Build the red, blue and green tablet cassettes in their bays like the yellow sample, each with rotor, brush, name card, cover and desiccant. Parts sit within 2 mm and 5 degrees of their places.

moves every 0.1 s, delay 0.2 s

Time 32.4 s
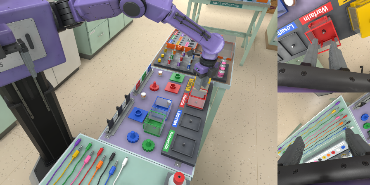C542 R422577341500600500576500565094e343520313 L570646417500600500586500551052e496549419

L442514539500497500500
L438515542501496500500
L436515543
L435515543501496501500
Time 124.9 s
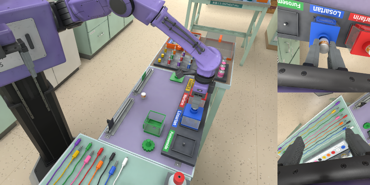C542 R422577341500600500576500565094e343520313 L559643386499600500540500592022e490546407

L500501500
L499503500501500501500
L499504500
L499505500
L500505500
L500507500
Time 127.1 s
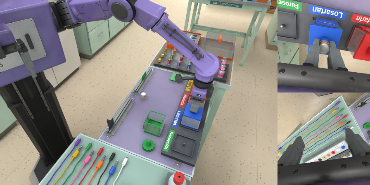C542 R422577341500600500576500565094e343520313 L559648386499600501540500592022e491550407

L500500500
hold
L500500500500500500511
hold
hold
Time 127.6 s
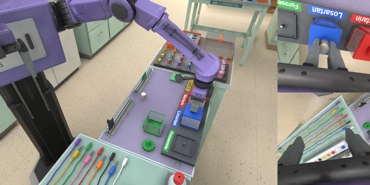C542 R422577341500600500576500565094e343520313 L559648386499600501540500592034e491550407

hold
L500496500
L500489500
L492485498500500500540
L477486497500500500540e483474492
L459493495500500500540
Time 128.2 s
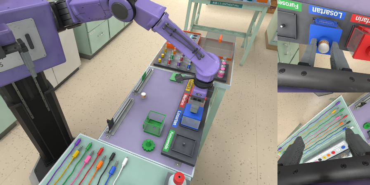C542 R422577341500600500576500565094e343520313 L559647386498600501540500592033e490549407

L444503493500500499517
L435512492
L430517491
L431520492
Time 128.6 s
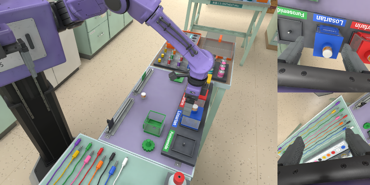C542 R422577341500600500576500565094e343520313 L548645385499600500540500592086e483539403

L434519493500499500500
L443517494
L456513495
L470509497
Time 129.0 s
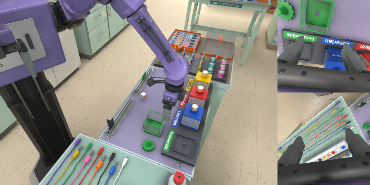C542 R422577341500600500576500565094e343520313 L528651382500600500540500592086e474532399

hold
hold
hold
hold
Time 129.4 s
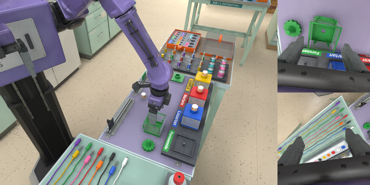C542 R422577341500600500576500565094e343520313 L518654381500600501539500592086e471531398

hold
L500506500499501500500
L500513500
L500522500
L500526500
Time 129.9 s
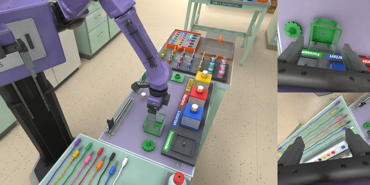C542 R422577341500600500576500565094e343520313 L518654381500600500540500592086e472532398

L500525500
L500520500
hold
hold
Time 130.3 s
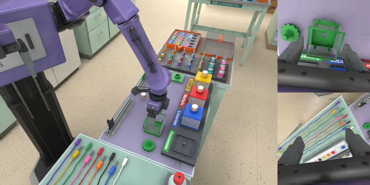C542 R422577341500600500576500565094e343520313 L518661381499600500540500592086e475537397

hold
hold
L500501500500500499460
L500500500500500500460
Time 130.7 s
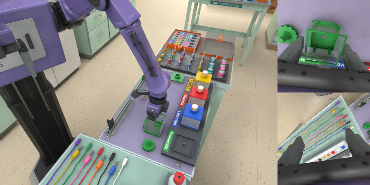C542 R422577341500600500576500565094e343520313 L518664381500600500540500592086e476538397

L500500500500500500460
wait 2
L500500500500500500460
L500499500500500500490
L500493500500500500490
L501485499500500500490
L505471496e486484500
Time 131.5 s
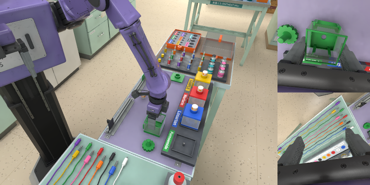C542 R422577341500600500576500565094e343520313 L518664381500600500540500592073e476538397

L512460490e484481501
L524458479499500499500e489488500
L537463467497500498500e499500499
L547477459496500498500
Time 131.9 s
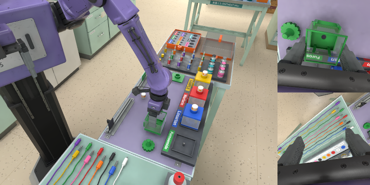C542 R422577341500600500576500565094e343520313 L520656380500600499540501592073e472533397

L553489454495500498500
L553500455495500498500
L550505458495500498500
L538509467496500498500
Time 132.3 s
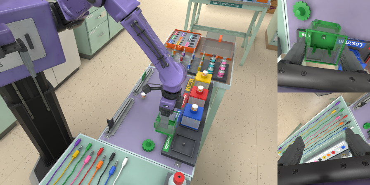C542 R422577341500600500576500565094e343520313 L533649368501600496540503592073e476539396

L527511477
L515509487
hold
hold
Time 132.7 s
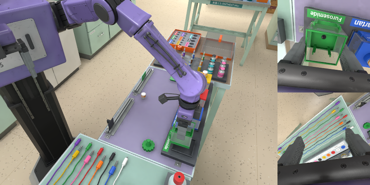C542 R422577341500600500576500565094e343520313 L545651358503600493540506591073e482550395

hold
hold
hold
L500503500
L500506500
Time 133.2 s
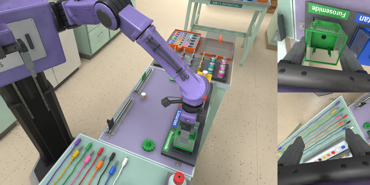C542 R422577341500600500576500565094e343520313 L546652357503600492540506591073e482551395

L500509500
L500510500
L500509500
L500507500
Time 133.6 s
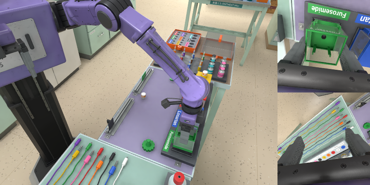C542 R422577341500600500576500565094e343520313 L546654357503600492540506591073e483553395

L499505501
L499504501
L499504501
hold
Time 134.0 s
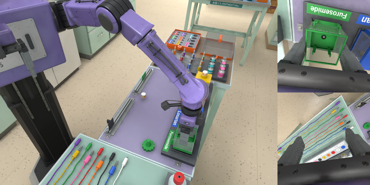C542 R422577341500600500576500565094e343520313 L546656357503600492540506591073e483554395

L500504499502500501500
L501504497505500502500
L501505496507500502500
L501505497507500502500
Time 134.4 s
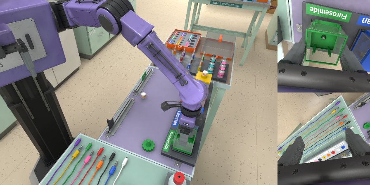C542 R422577341500600500576500565094e343520313 L546657357502600493540505591073e483556395

hold
hold
hold
L500501500
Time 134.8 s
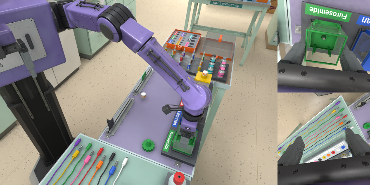C542 R422577341500600500576500565094e343520313 L546659356501600499540500592073e484561393

hold
hold
L500501500500500500510
hold
hold
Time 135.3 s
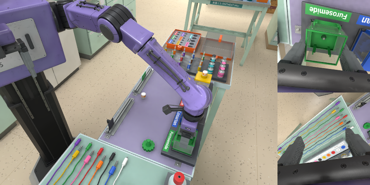C542 R422577341500600500576500565094e343520313 L546659356500600499540500592073e484561394

hold
L500498500
L500491499
L499483500
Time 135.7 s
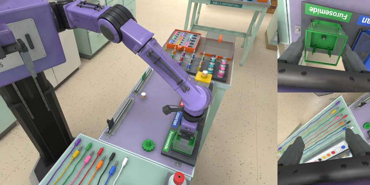C542 R422577341500600500576500565094e343520313 L546659356500600499540500592083e484561394

L491470500
L480461501500500500470
L460464501e469447492
L442474503
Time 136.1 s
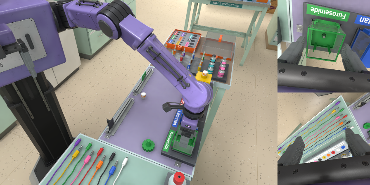C542 R422577341500600500576500565094e343520313 L545652356501600499540501592072e482554393

L429489504501500501500
L424500505
L430516505
L440528505
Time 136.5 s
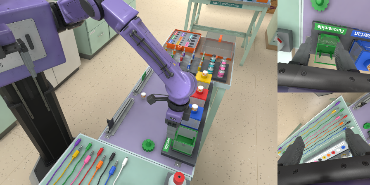C542 R421577341500600500576500565094e343520313 L527646357501600499540501592053e470539391

L459533504
L476531502
L489522501
hold
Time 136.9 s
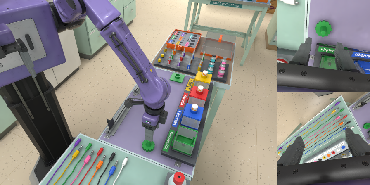C542 R422577341500600500576500565094e343520313 L512654358500600500540500592053e463537388

hold
hold
hold
hold
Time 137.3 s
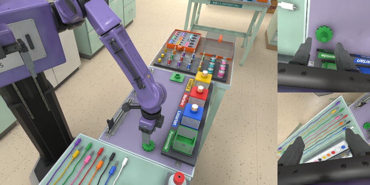C542 R422577341500600500576500565094e343520313 L511658358500600500540500592053e464539387

L500508500500500500476
L500516500
L500526500
L500531500
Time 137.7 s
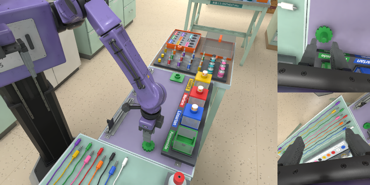C542 R422577341500600500576500565094e343520313 L511659358500600500540500592029e465540387

L500529501
L500523500
L500515501
hold
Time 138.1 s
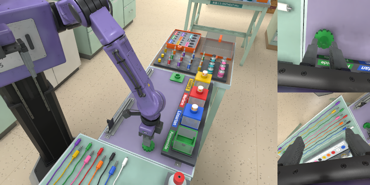C542 R422577341500600500576500565094e343520313 L511668358500600500540500592029e467546385

hold
hold
hold
L500500500500500500471
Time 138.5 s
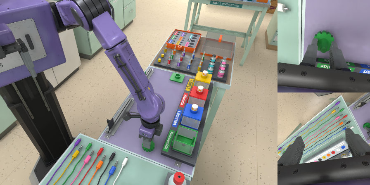C542 R422577341500600500576500565094e343520313 L511670358500600500540500592029e468547385

hold
hold
hold
L500495500
L500487500
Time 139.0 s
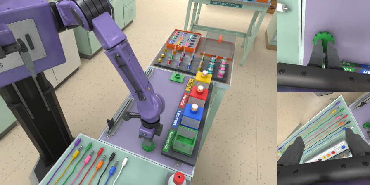C542 R422577341500600500576500565094e343520313 L511670358500600500540500592012e468548385

L503473500
L508456499e488473506
L519444499
L533439498
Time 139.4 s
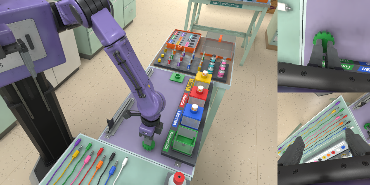C542 R422577341500600500576500565094e343520313 L511664358500600500540500592012e466543386

L548444498
L562454497
L571467497500499500500
L574480497
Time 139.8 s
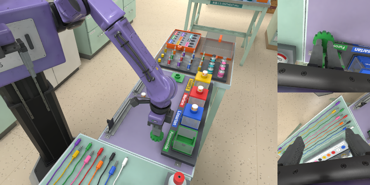C542 R421577341500600500576500565094e343520313 L522647357500600500540500592012e468538390

L565493498
L548505499
L529511500
hold
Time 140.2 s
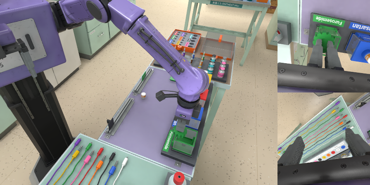C542 R422577341500600500576500565094e343520313 L543643356499600500539500592012e479548394

hold
hold
hold
hold
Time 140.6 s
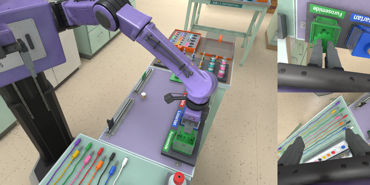C542 R422577341500600500576500565094e343520313 L546645356500600500539500592012e482552394

L500506500501500501500
L500512500501499501500
L500522500
L500529500
L500534500
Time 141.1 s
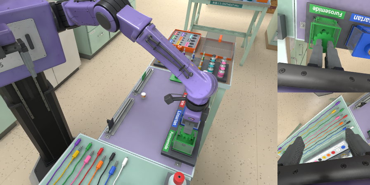C542 R422577341500600500576500565094e343520313 L546647356499600500539500592012e482554394

L500534500
L500530500
L500524500
L500518500
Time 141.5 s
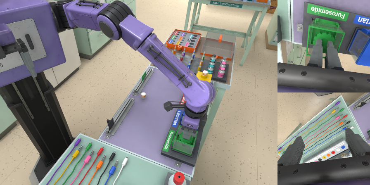C542 R422577341500600500576500565094e343520313 L546656356499600501539500592012e484561394

L500514501
L500511501
L500509501
hold
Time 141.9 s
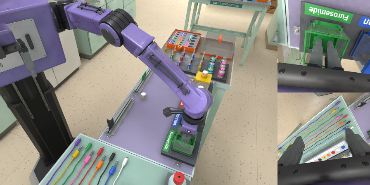C542 R422577341500600500576500565094e343520313 L546662356499600501539500592012e485565394

hold
hold
hold
hold
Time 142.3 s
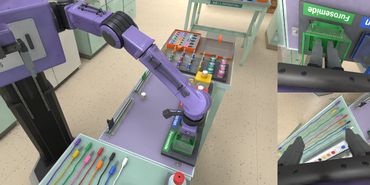C542 R422577341500600500576500565094e343520313 L546664356499600500539500592012e485566394

L500501500500500501510
hold
hold
hold
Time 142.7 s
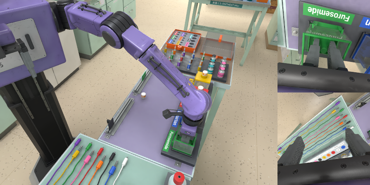C542 R422577341500600500576500565094e343520313 L546664356499600500539500592022e485567394

L499495500
L499488500
L499475500
L499462500
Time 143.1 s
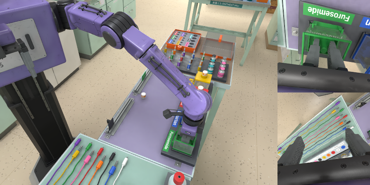C542 R422577341500600500576500565094e343520313 L546663356499600500538500592022e485566394

L491453502e486456497
L475450507
L457458513500500500532
L440472518
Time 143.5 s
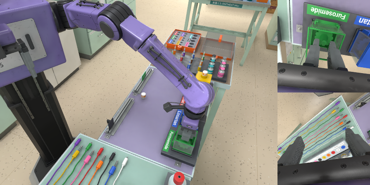C542 R422577341500600500576500565094e343520313 L544652357499600500539500592022e482555393

L429488523
L423501525501501500500
L422508526
L421511526501501500500
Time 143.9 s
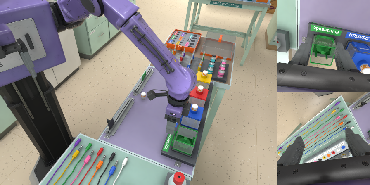C542 R422577341500600500576500565094e343520313 L526645362499600500539501592054e470536392

L421512525
L420512525e463475502
L421512525
L421512526e473479508
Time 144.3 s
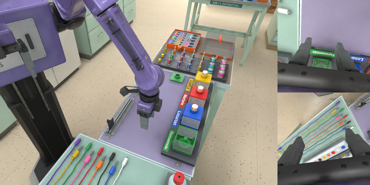C542 R422577341500600500576500565094e343520313 L503648369500600500539500592054e458526393

L423512525500500500500e479481510
L427511524500501500500
L436509520
L450507516
